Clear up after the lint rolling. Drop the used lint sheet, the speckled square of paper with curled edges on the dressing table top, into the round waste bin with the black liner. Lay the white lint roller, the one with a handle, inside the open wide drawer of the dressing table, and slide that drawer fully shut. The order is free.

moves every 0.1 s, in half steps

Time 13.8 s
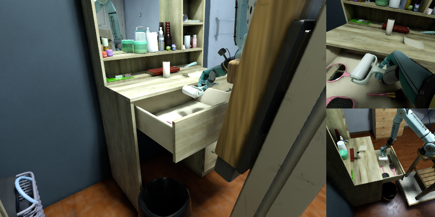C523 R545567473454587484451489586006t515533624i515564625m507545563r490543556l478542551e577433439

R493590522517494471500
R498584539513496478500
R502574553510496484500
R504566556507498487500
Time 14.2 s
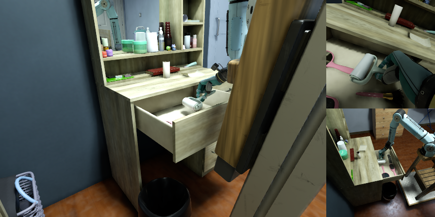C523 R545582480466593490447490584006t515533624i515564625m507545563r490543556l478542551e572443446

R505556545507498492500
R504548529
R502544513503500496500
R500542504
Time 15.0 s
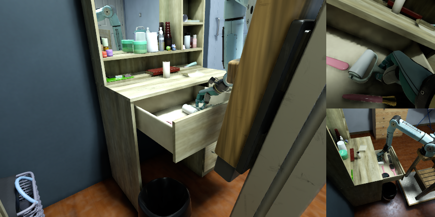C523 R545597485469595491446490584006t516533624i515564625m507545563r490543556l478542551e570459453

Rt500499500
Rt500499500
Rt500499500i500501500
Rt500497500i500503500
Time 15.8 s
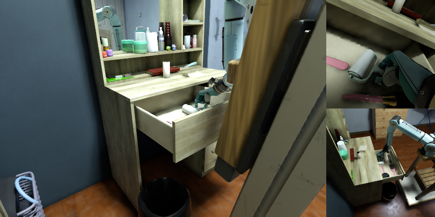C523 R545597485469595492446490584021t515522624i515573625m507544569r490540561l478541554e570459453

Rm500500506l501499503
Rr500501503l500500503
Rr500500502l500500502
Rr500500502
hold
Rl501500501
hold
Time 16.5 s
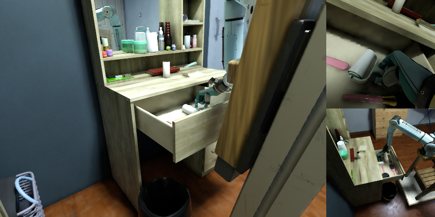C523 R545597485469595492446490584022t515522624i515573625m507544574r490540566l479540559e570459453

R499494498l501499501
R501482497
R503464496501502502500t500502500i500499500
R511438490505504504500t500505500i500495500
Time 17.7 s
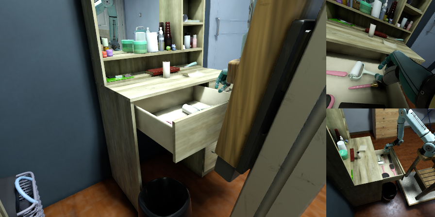C523 R567563469454586522473463589007t515531624i516562625m506544574r490540566l479539560e591437439

R584432419518522518500t500500501i500499500m500500501r500501500l500499500
R586452409517520516500t500501500i500498499m500500501l501500500
R584474401514516513500t499499501i499503501r500500501l500500501
R580504397510510511500
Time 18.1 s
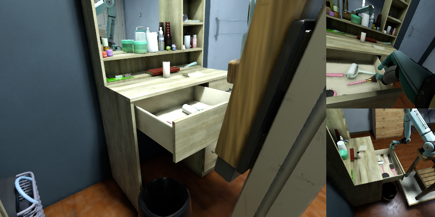C523 R580555456450580534485454587004t515532624i516559625m506544574r490541566l479539560e607436431

R571530397506508508500
R556558407508508507500
R538578420509510509500
R515592445513512512500
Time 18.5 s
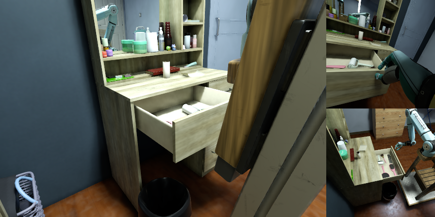C523 R591565439448575542494448585005t515532625i515561626m506544574r490540566l478539560e625451428

R496596466513514512500
R485582483512512510500
R485562492508510507500
R489532497
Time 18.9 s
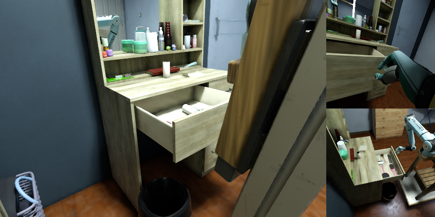C523 R589579436447569550503443582005t515532625i515561626m506544574r490540566l478539560e636475427

R495514498
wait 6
R500498500
hold
hold
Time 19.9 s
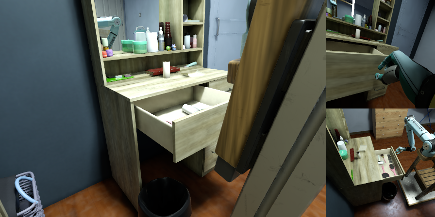C523 R589580437447568550503442582005t515532625i515561626m506544574r490540566l478539560e636478427

R491498509
R483498520
R474498529
R471498535
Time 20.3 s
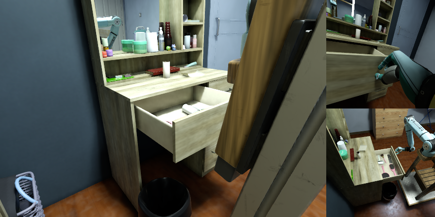C523 R586580440447568550503442582005t515532625i515561626m506544574r490540566l478539560e634478429

R462498549
R446498566i499506501
R429500581i498512503
R422500589i498514504
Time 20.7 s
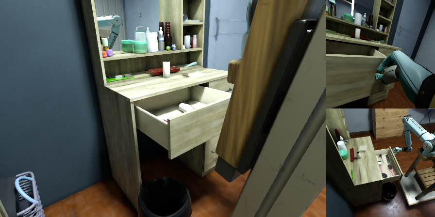C523 R580580449447568551504442582000t515532625i517551622m506544574r490540566l478539560e629476433

R419500593i497516504
R420500595i497517504
R421500596i497518504
R421498596i497519504
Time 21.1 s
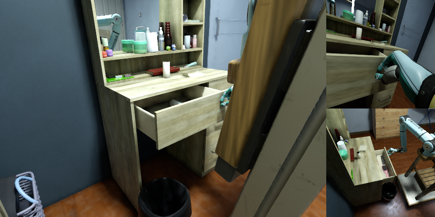C523 R567580464447569550503443582002t515532625i516554624m506544574r490540566l478539560e619474440

R421498596i497520504
R423498595i497521504
R427498591i497522504
R434498583i497523503
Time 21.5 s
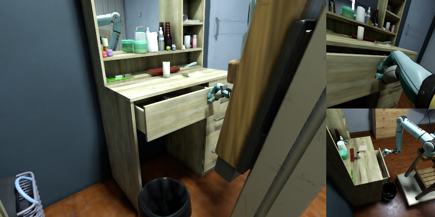C523 R555580480447569550503443582003t515532625i516556624m506544574r490540566l478539560e608472446

R444498571i497524503
R455496561i497524503
R462496553i496524503
R469496545i496524503
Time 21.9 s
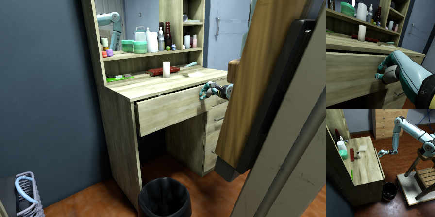C523 R547580490447569550503443582004t515532625i516559624m506544574r490540566l478539560e602472448

R478496531
Ri496524503
Ri497523502
hold
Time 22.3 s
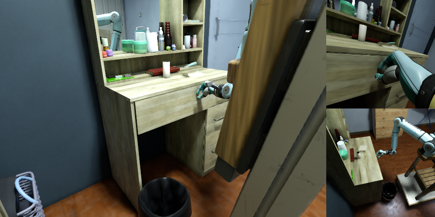C523 R544580493447569550503443582006t515532625i515562626m506544574r490540566l478539560e600472449

hold
R496496506i497521501
R494496510
R493496513
R491496513i497520502
R489496514
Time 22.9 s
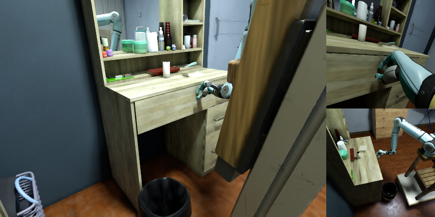C523 R544580494447569550503443582006t515532625i515562625m506544575r490540566l478539560e599472450

R489496514
R489496514
R491496513
R489496514i497520502
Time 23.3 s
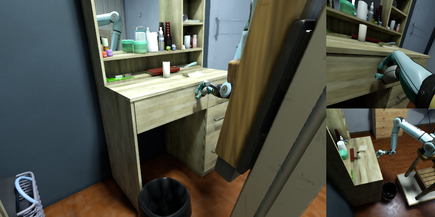C523 R543580495447569550503443582005t515532625i515561625m506544574r490540566l478539560e598472450

R488496515
R486496516
R484498517e495506503
R482498518i496524503e495506503
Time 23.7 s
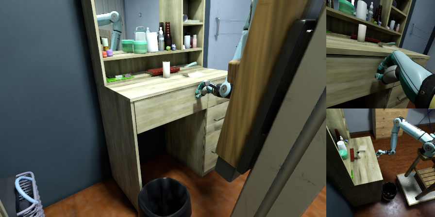C523 R543580496448569550504443582003t515532625i516557624m506544574r490540566l478539560e598471450

R498498496500500500500i496526503
Ri496528504
Ri496529503
hold
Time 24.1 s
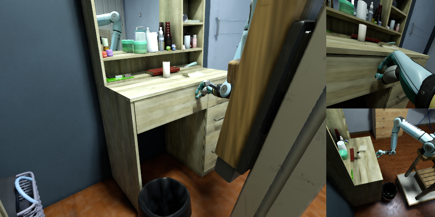C523 R543580495448569550504443582005t515532625i515561626m506544574r490540566l478539560e599471449

R496496506
hold
R500496504t501499500i497526501
R514494497501506502500t501495500i497530500
R533488490498512505500t500492500i497534499
R553474489494524510500t500490500i498535497
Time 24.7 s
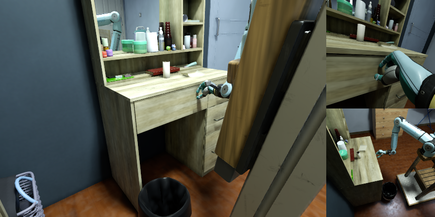C523 R545580494448569551505444582012t515530625i514570626m506544574r490540566l478539560e601471449

R563458491491532513500t500490500i500528496
R568444497488538517500i501513497
R564436503487540518500i502485502
R558430517487542518500i501477503
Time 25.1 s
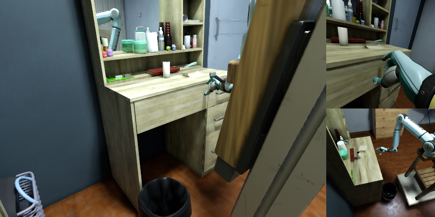C523 R555573494452568556525449582038t515519625i514601623m506544574r490540566l478539560e608464444

R544426534484544517500i501480502
R528422555484544517500i501490500
R512418577486542516500
R496418594488540515500i500498500
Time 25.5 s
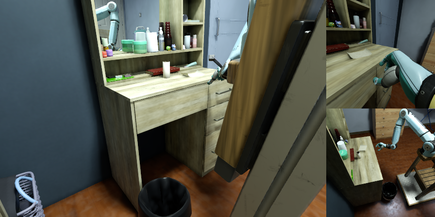C523 R563559503461569562554463576027t515518625i515577625m506544574r490540566l478539560e606449439

R482420606488536515500
R471420611489534514500
R469424615488534513500
R466434618488536513500e429470509
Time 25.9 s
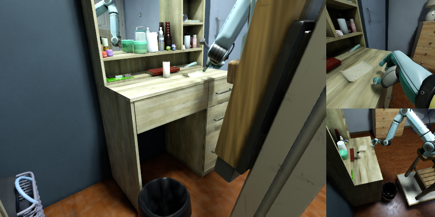C523 R560546522468570564571473565027t515518625i515576626m506544574r490540566l478539560e596439438

R464452619488538515500e428496521
R461478614487540518500e430524535
R462502607486540516500e431546544
R464524597488538515500
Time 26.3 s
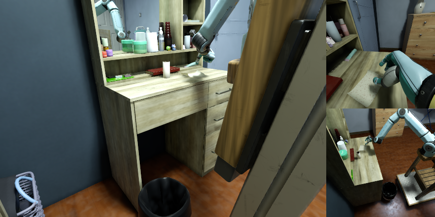C523 R554541543476572565586485548027t515518625i515576626m506544574r490540566l478539560e584441443

R466536587488534513500
R474534567490528512500
R481524546493522508500
R491512522
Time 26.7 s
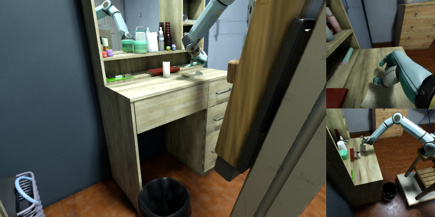C523 R549547555482575564594494534027t515518625i515576626m506544574r490540566l478539560e574453450

R495504507
hold
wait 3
R501494497
hold
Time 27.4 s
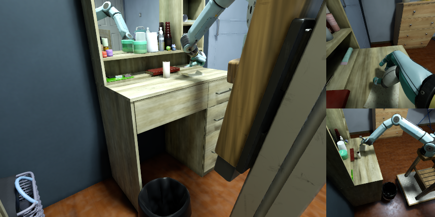C523 R548548557483575564595495530027t515518625i515576626m506544574r490540566l478539560e573454451

hold
R501496497
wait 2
R509502500
R519510502
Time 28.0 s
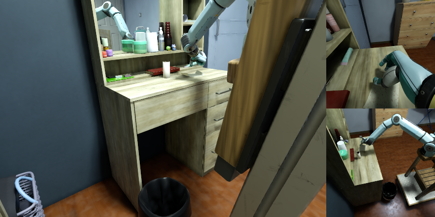C523 R549548557483575564595495530027t515518625i515576626m506544574r490540566l478539560e573454451

R530524505499500503500
R532534506
R527540504
R515542503
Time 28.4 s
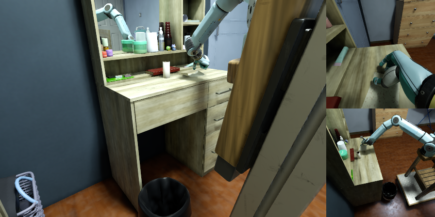C523 R554554558483575563595496530027t515518625i515576626m506544574r490540566l478539560e576458452

R504538500
R501534497
R501518497
hold
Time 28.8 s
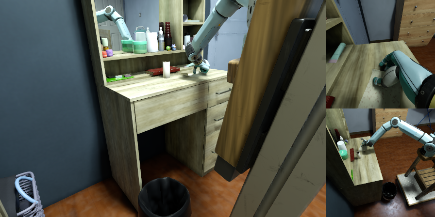C523 R555560559482575563595497530027t516518625i515576626m506544574r490540566l478539560e575463453

hold
Rt500502500i500498500
Rt500505500i500494500
hold
Rt499506500i500494500
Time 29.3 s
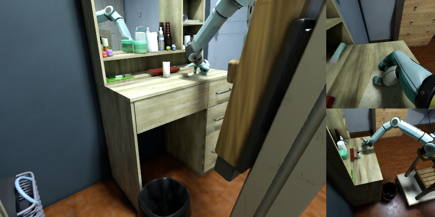C523 R555560559482575563595497530021t516521625i515572626m506544574r490540566l478539560e575463453

Rt499505500i500494500
Rt499505500i500494500
Rt499506500i500494500
Rt499506500i500494500
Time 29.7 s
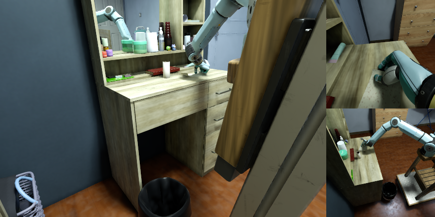C523 R555560559483575563595497530010t516528625i516564626m506544574r490540566l478539560e575463453

Rt499506500i500493500
Rt499506499i500493499
Rt500507499i501493499
Rt500506500i501494500
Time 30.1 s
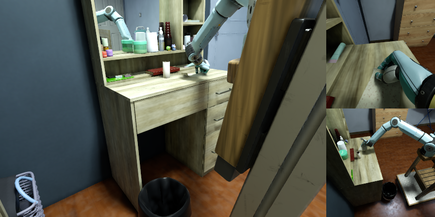C523 R555560559483575563595497530000t515535624i516556625m506544574r490540566l478539560e575463453

Rt500504500
Rt500504500i501495499
Rt500506500i501494499
hold
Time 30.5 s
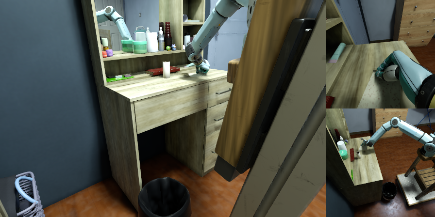C523 R555560559483575563595497530000t515539625i517552626m506544574r490540566l478539560e575463453

Rt499508499
hold
Rt500507497i501493498m500500499r500500499l501500499
Rt500511496i501489496m500500497r500500497l501500497
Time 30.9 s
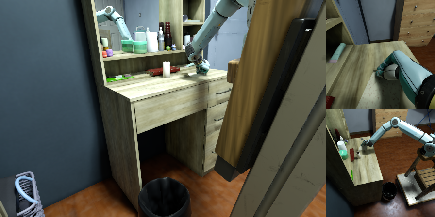C523 R555560559483575563595497530000t515540625i517553626m506544574r490540566l479539559e575463453

hold
Rm500500497r500500497l501500497
Rt501511496m500500497r500500497l501500497
Rm500500497r500500497
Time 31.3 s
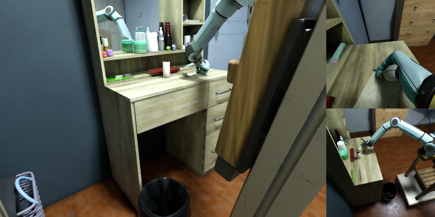C523 R555560559483575563595497530000t515541625i516554626m506544569r490540562l479539555e575463453

Rm500500497r500500497l500500498
Rm500500497r500500497l500501498
Rm500500497
Rm500500497r500501498l500501499
Rm500501498l500501499
R496498497
Rr499501499l500501499
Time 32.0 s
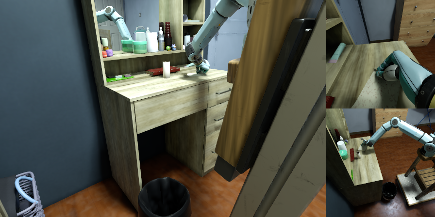C523 R555560559483575563595496530000t515540625i516553626m506545564r490541558l479541552e575463453

hold
R499498498t501512496i502488496m500500499r500501499
Rr500502499
Rt501514495i502487495
R499490498t502516494i503484494
R499476498t501518493i503483493
